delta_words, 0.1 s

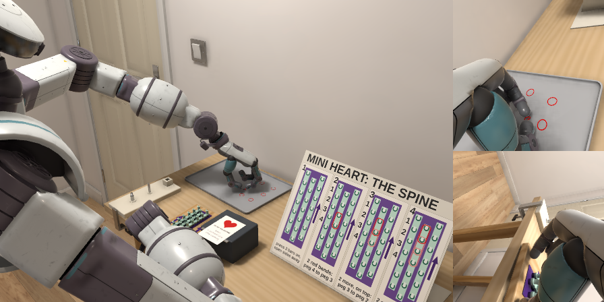R -219 800 1103, 42 75 52, -73 -6 68, 43, tips 13 15 151, 21 103 153, 9 54 93. L 20 812 1374, 1 99 -11, -100 1 4, 0, tips 24 -44 133, 27 -73 136, 9 -54 93. Camera 832, -2 44 90, 100 5 0

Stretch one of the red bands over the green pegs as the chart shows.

R right 3 down 14 away 1 tipnear 1 tipleft 1 open 7t513495501i502504500m500500500 L down 2 near 1 tipnear 1t500501500i500500500m500500500
